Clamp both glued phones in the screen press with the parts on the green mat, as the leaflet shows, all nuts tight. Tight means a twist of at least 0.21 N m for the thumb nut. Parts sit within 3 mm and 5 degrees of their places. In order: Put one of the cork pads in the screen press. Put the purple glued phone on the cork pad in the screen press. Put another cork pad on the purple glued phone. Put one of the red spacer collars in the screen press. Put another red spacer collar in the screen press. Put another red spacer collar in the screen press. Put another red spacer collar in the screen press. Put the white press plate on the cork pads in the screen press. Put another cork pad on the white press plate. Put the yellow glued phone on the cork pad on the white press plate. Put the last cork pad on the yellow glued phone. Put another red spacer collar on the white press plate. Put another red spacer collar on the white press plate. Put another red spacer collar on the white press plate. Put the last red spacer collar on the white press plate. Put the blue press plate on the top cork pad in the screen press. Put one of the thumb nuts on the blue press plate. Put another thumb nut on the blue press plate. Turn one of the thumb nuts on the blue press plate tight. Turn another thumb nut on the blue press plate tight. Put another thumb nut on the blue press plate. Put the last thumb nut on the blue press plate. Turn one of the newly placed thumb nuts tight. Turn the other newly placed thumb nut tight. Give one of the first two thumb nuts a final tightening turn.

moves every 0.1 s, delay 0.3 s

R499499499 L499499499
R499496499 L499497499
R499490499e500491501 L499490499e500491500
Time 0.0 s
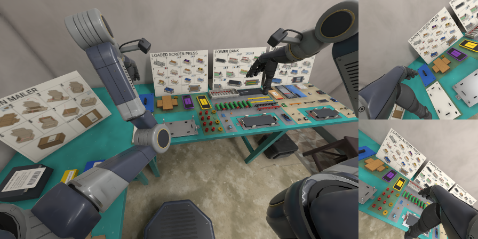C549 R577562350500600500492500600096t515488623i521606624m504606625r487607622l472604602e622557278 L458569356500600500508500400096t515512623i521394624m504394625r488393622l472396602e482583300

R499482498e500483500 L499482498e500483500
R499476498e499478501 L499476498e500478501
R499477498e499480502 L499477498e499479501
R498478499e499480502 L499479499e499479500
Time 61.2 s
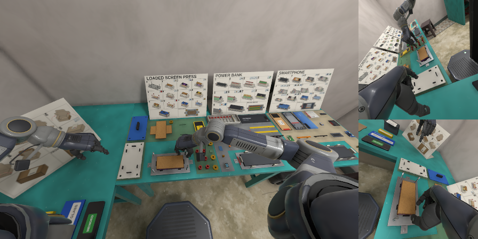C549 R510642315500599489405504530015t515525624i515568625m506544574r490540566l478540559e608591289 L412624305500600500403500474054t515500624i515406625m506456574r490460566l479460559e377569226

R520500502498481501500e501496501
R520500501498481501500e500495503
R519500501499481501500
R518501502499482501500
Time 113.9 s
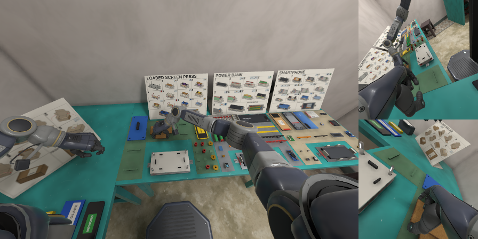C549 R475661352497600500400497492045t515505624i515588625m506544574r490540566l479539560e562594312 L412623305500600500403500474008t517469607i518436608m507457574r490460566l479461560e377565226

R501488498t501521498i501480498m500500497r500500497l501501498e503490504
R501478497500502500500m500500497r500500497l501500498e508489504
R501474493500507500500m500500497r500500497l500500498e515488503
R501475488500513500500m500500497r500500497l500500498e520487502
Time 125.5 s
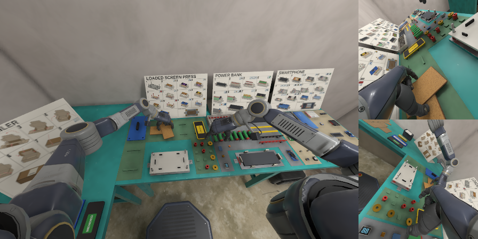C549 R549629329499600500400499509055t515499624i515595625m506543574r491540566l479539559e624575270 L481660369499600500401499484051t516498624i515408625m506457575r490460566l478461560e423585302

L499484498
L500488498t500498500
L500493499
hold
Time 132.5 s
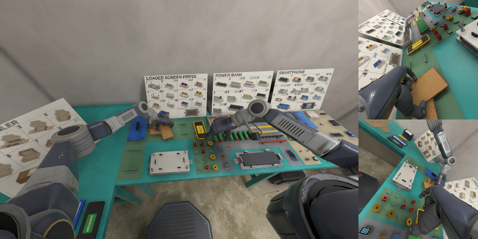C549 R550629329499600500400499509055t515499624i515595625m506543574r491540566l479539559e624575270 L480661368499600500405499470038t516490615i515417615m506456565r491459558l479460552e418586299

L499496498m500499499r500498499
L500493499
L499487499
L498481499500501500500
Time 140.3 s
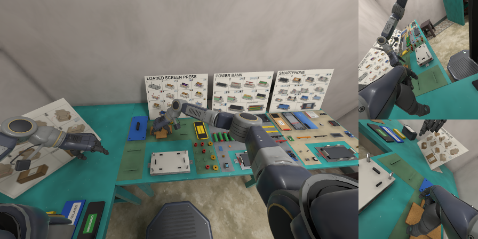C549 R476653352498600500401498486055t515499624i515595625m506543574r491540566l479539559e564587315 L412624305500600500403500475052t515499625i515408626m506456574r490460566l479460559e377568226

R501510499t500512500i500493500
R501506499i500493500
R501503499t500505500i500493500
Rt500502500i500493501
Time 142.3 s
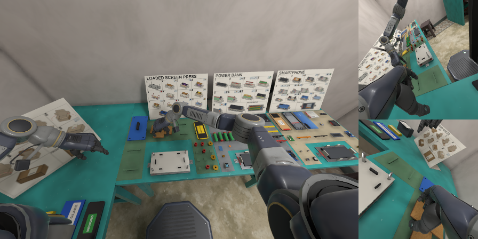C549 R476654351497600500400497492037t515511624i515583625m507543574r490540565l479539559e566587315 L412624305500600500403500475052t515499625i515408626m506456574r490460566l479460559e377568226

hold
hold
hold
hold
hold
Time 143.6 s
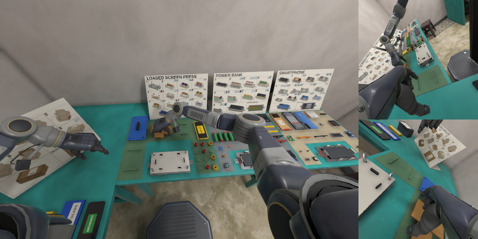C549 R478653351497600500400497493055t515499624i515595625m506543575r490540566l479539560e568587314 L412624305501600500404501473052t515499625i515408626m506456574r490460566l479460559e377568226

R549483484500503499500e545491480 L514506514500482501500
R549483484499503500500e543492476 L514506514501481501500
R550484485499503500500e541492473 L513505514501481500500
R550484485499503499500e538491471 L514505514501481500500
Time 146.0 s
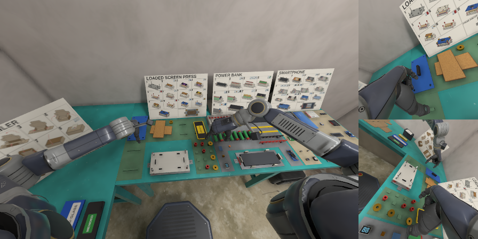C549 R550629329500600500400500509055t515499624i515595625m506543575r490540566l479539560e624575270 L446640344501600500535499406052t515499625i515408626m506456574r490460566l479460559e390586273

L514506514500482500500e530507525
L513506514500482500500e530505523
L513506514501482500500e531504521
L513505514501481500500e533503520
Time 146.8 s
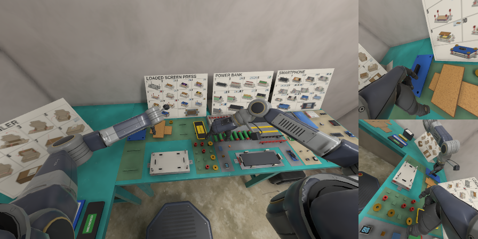C549 R550629329500600500400500509055t515499624i515595625m506543575r490540566l479539560e624574270 L458646357501600500581499441052t515499625i515408626m506456574r490460566l479460559e416592295

L512507514500482501500
L512508514500482500500
L512508513501483500500
L508506509501487500500
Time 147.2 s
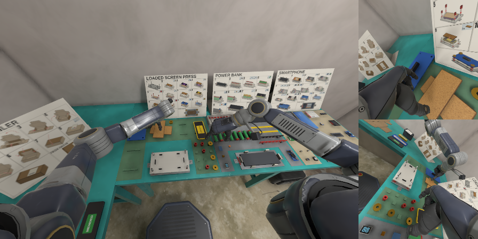C549 R550629329500600500400500509055t515499624i515595625m506543575r490540566l479539560e624574269 L464649364501600499594499466052t515499625i515408626m506456574r490460566l479460559e431592302

L505504505500491500500
L502502503500495500500
L501500501501498500500
L499500499501499500500
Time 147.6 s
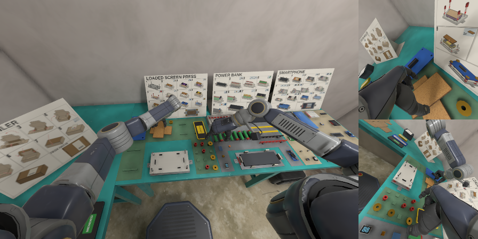C549 R550629329500600500400500509055t515499624i515595625m506543575r490540566l479539560e624574269 L469653370500600500600500490052t515499625i515408626m506456574r490460566l479460559e449589305

hold
hold
L499499499
hold
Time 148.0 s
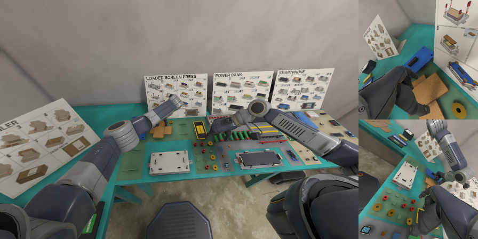C549 R550629329500600500400500509055t515499624i515595625m506543575r490540566l479539560e624574269 L470654371500600500600500496052t515499625i515408626m506456574r490460566l479460559e453588306

hold
R498499499 L498499499
R497499499
L498499498
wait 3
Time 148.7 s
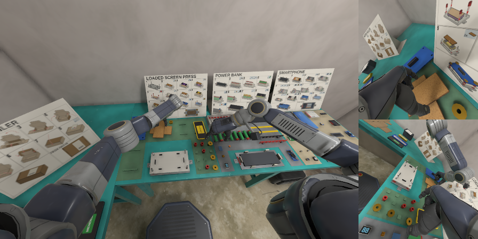C549 R550629329500600500400500509055t515499624i515595625m506543575r490540566l479539560e624575270 L470654371500600500600500496052t515499625i515408626m506456574r490460566l479460559e453588306

L499499499t500497499i500503498
Lt500496497
Lt500495496i500504495
Lt500496500i500504500m500500499
Lt500493502i500507500m500500497r500500498l500500498
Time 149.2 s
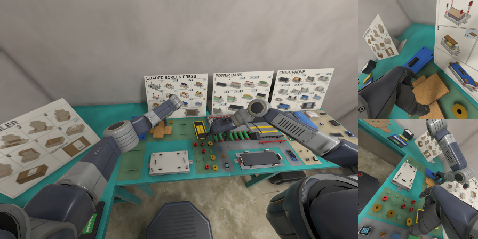C549 R549629329500600500400500509055t515499624i515595625m506543575r490540566l479539560e624575270 L469653371500600500600500496049t515497624i515410625m506456574r490460566l479460559e453588306

Lt500499498i500500498m500501500r500500501l500501500
Lt500499501i500501499m500500501r500500501
Lt500496500i500504499m500500499r500500499l501500499
Lt499503499i499498499m500499501r499500500l500500501
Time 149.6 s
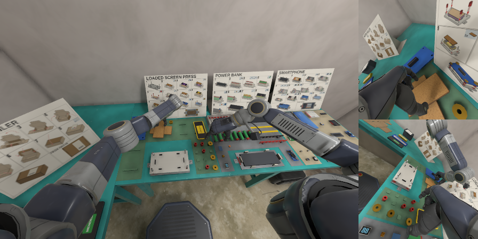C549 R549629329500600500400500509055t515499624i515595625m506543575r490540566l479539560e624575270 L470653371500600500600500496039t515491623i515416623m506456573r490460565l479460559e453588306

Lt500503496m500500501l500500501
Lr500500501l500500501
Lt499501498
hold
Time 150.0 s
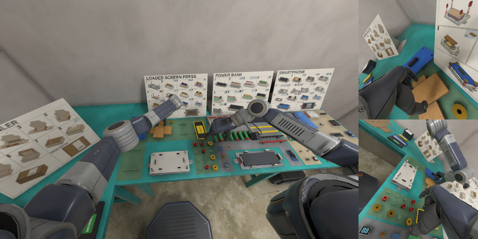C549 R549629329500600500400500509055t515499624i515595625m506543575r490540566l479539560e624575270 L470653371500600500600500496039t515491622i515416621m506456574r490460565l479461559e453588306

L498504497
L497512495
L496516495t501500500
L497515496
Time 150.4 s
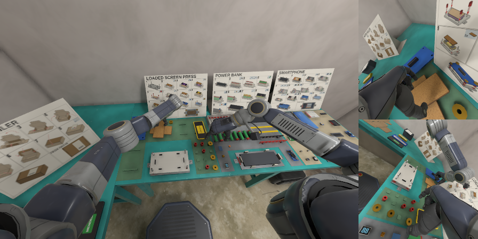C549 R549629329500600500400500509055t515499624i515595625m506543575r490540566l479539560e624575270 L470654371500600500600500495043t514493619i515413621m506457574r490460566l479461560e453588306

L498512497
L499509498
L499510497
Lt501502501
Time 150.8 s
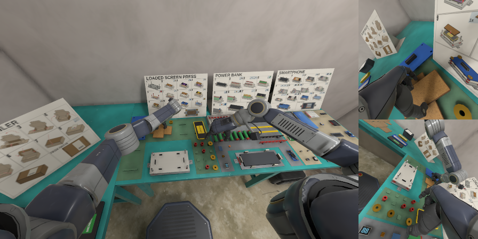C549 R549629329500600500400500509055t515499624i515595625m506543575r490540566l479539560e624575270 L469660370500600500600500496043t515493619i515413621m506457574r490460566l479461560e453591305

hold
hold
Lt501503501
L498507497
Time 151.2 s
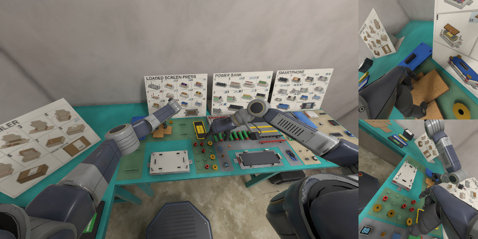C549 R549629329500600500400500509055t515499624i515595625m506543575r490540566l479539560e624575271 L469660371502600501600498495042t514491619i515413621m506457574r490460566l479461560e453591305

L498505497t502503501
L498504497t502503501
L499503497t502503501
Lt502503501
L499502497
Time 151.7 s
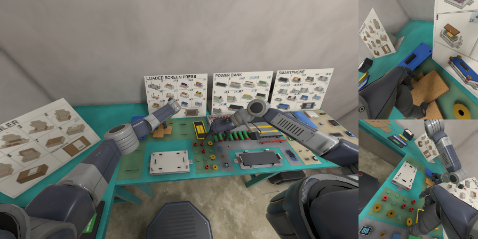C549 R549629329500600500400500509055t515499624i515595625m506543575r490540566l479539560e624575271 L469660370502600500600498495042t514492619i515413621m506457574r490460566l479461560e453591305

hold
hold
hold
hold
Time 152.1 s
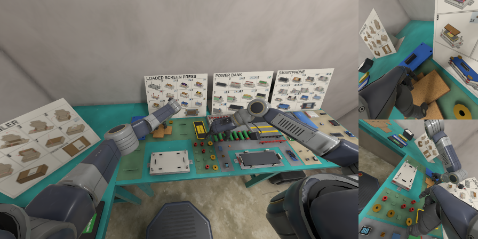C549 R549629329500600500400500509055t515499624i515595625m506543575r490540566l479539560e624575270 L469660370501600500600499495043t515493619i515413621m506457574r490460566l479461560e453591305

Lt500495494i500505492
Lt500495492
Lt500494492i501504492
Lt500499501i501500501
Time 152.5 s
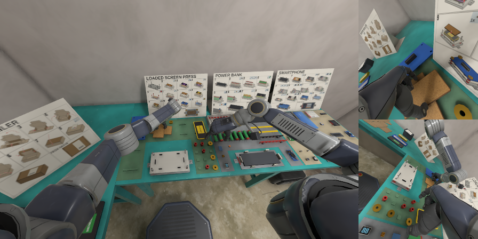C549 R549629329500600500400500509055t515499624i515595625m506543575r490540566l479539560e624575270 L468660370501600500600499495043t515494619i515414620m506457574r490460566l479461560e453591305

L499499498t500495500i501505499m500500498r500500499l500500499
L499501498t500499499i500502499m500500499r500500501l501500500
L499502498t500495498i500504498m500500499r500500499l500500499
L500502499t500494498i500505498m500500497r500500497l501500497
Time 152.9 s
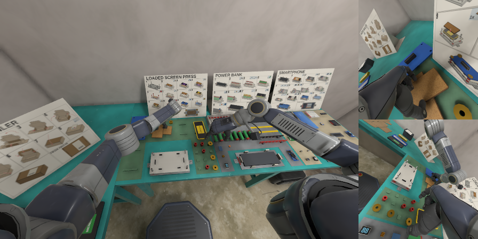C549 R549629329500600500400500509055t515499624i515595625m506543575r490540566l479539560e624574270 L468661369500600500600500496036t515488613i515418613m506457574r490460566l479461559e453592304

L499502499t500493499i501506499r500500497
L498502498i501505499m500500497r500500497
L498502498t500497499i500502499m500500497r500500497l501500498
Lt500505497i499494497m500500504r500500502l500500502
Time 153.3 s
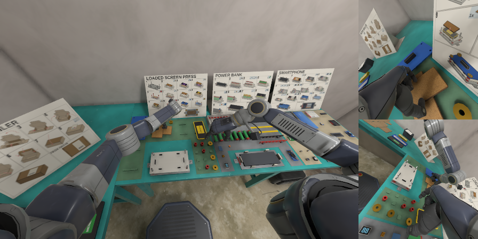C549 R549629329500600500400500509055t515499624i515595625m506543575r490540566l479539560e624574270 L469661369500600500600500495027t515483611i516425611m506457572r490460564l479461557e454592304

Lt500508498i499493499r500500502l500500502
Lt500508498
Lt500504500r500500502l500500502
Lt500508509i499489513
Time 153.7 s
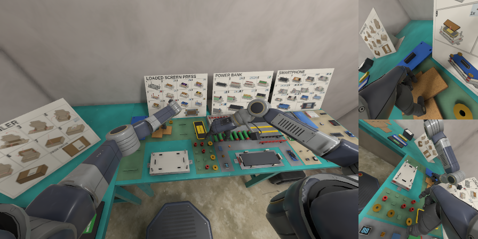C549 R549629329500600500400500509055t515499624i515595625m506543575r490540566l479539560e624574270 L468662369500600500600500496026t515482608i516425609m506457572r490460563l479461557e454592304

Lt500510515i499483517
Lt498513515i500486516
Lt499507509i503496507
Lt499503503i503506503
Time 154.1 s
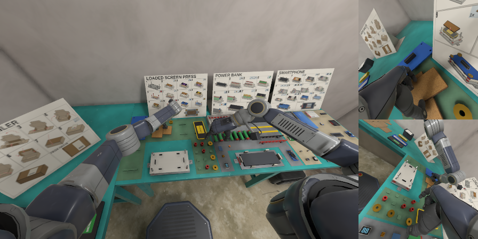C549 R549629329500600500400500509055t515499624i515595625m506543575r490540566l479539560e624575270 L469661370500600501600500495037t515489613i515419616m506457574r490460565l479461559e454592304

Lt502501500i502498500
Lt501495500i501500500m500500499r500500499
L501510497499500500500t501490500i500505500m500500497r500500497l500500498
Lt501489500i500509501l501500497
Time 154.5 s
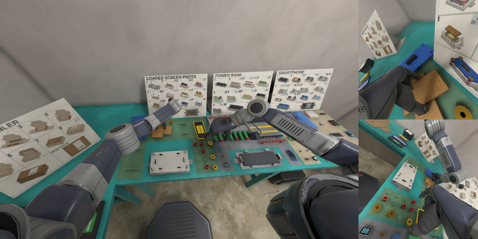C549 R549629330500600500400500509055t515499624i515595625m506543575r490540566l479539560e624575271 L468660371500600501600500496049t514496625i515408627m506457574r490460566l479461559e454591305

L499510497t501489500m500500497r500500497
Lm500500497r500500497l501499497
Lm500500497r500500497
Lt502488499m500500497r500500497l500500498
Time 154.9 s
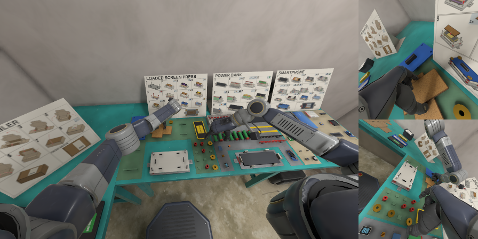C549 R549629330500600500400500509055t515499624i515595625m506543575r490540566l479539560e624575271 L468660371500600501600500496046t514494624i515410628m506457571r490460563l479461557e454591305

Lm500500497r500500497l500500498
R499500500
L499498499t501494500i500499500m500500497r499499498l500499498
L499494498t501496500i500497500m500499498r499498500l500499499
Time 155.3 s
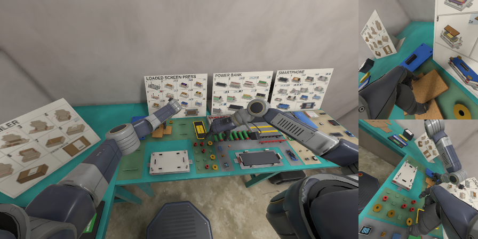C549 R549629330500600500400500509055t515499624i515595625m506543575r490540566l479539560e624575271 L468660371500600501600500496044t514493624i515411628m506456568r491460560l479460554e454591305

L499491497i500497499m500499500l500499501
L499487497i500499500r500499501
L499486498t500500501i500502500m500500501l500500501
L499490498t500510501i500495498m500501509r500501508l500502506
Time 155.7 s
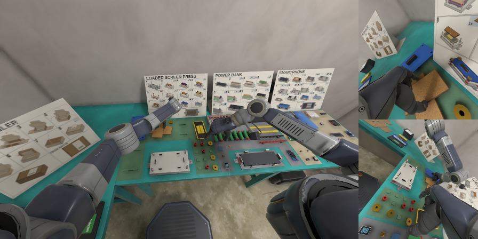C549 R549629329500600500400500509055t515499624i515595625m506543575r490540566l479539560e624575270 L469658369500600500600500496040t515488624i515410628m506456565r490459558l479459552e453591304

hold
Li500496498r500501506
Li500502499
L500499499t500497500i500502501
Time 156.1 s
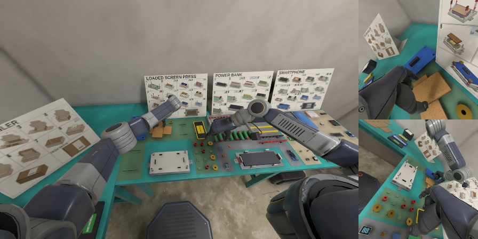C549 R550629329500600500400500509055t515499624i515595625m506543575r490540566l479539560e624575270 L468654369500600500600500496045t515493625i515408627m506457570r490460563l478461556e451590305

L500499499t500502499i500499500
L500500499t500499500i500504500
Lt500495500i500510500m500500498r500500498l501499499
Lt500501500i500499500m500500499r500500499l501500500
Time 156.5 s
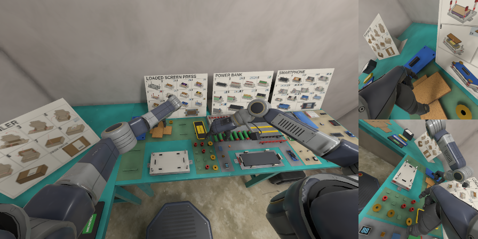C549 R550629329500600500400500509055t515499624i515595625m506543575r490540566l479539560e624575270 L469654369500600500600500496049t515496625i515407626m506456574r490460566l478461559e451590305

Li500497500m500500501r500500501
Lt500503499i500498498m500500501r500500501l500500501
Lt500497495
Li500504495
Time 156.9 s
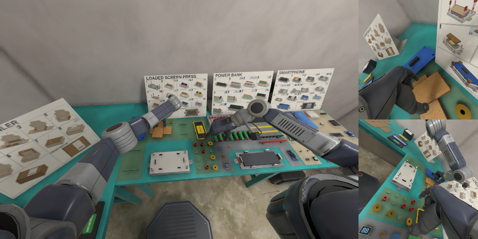C549 R549629329500600500400500509055t515499624i515595625m506543575r490540566l479539560e624575270 L469654370500600500600500496047t515495625i515410626m506456573r490460565l479461559e451590305

Lt500496500i500503501
Lt500501500i500500498
Lt499500499i500500499
Lt502500498i500499497
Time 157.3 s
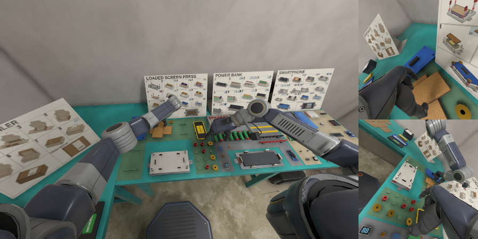C549 R549629329500600500400500509055t515499624i515595625m506543575r490540566l479539560e624575270 L469654370500600500600500496044t515493620i515413622m506456574r490460566l479461560e451590305

Lt499499498i500500498
hold
Lt499500499
L498505499
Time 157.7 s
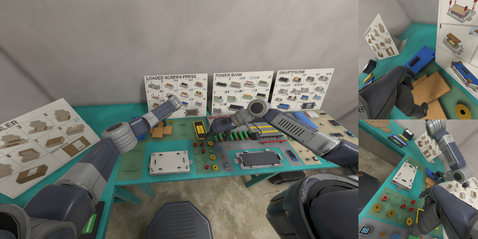C549 R550629329500600500400500509055t515499624i515595625m506543575r490540566l479539560e624575270 L469654370500600500600500496044t516493620i515413621m506456574r490460566l479461560e451590305

L496513499
L496516499
L497514499
L498510498
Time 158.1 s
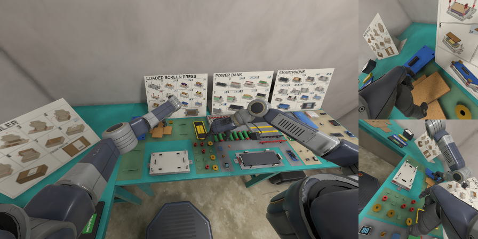C549 R550629329500600500400500509055t515499624i515595625m506543575r490540566l479539560e624575270 L468656370500600500600500496043t515493619i515413620m506456574r490460566l479461560e452590305

L498507498
R499499499 L498507498
hold
hold
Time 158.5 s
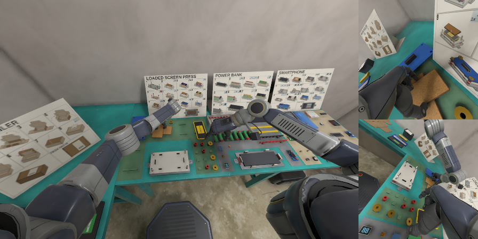C549 R549629329500600500400500509055t515499624i515595625m506543575r490540566l479539560e624575270 L468660370500600500600500496043t515493619i515413620m506456574r490460566l479461560e453592304

Lt501501501
L498505498
L498504497
L498503497i500501500
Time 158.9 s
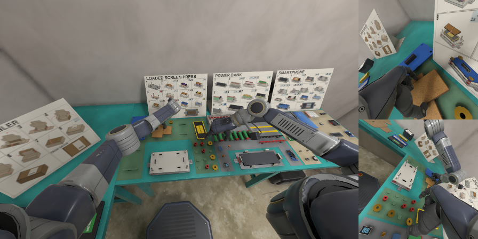C549 R549629329500600500400500509055t515499624i515595625m506543575r490540566l479539560e624575271 L467661371500600500600500496043t514493619i515413620m506456574r490460566l479461560e454592305

hold
hold
hold
L498502498
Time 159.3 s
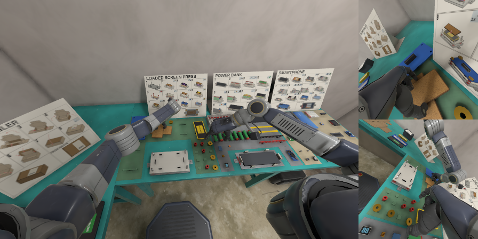C549 R549629329500600500400500509055t515499624i515595625m506543575r490540566l479539560e624575270 L468660370501600500600499496044t515494619i515413620m506456574r490460566l479461560e453592304

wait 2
Lt500499500i500505493
L498503498
Li500504493
Lt500497499i500500501
Lt501493499i501503502m500500499r500500498l500500499
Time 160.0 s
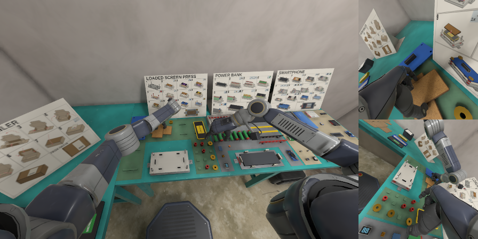C549 R549629329500600500400500509055t515499624i515595625m506543575r490540566l479539560e624575270 L468660370501600500600499496042t515494619i515417616m506456574r490460566l479461560e453592304

Lm500500497r500500497l500500497
Lt501492499i501504499r500500497
Lm500500497r500500497l501500497
Lm500500497r500499498l501499498
Lt500493499i500504499m500500497r500499498
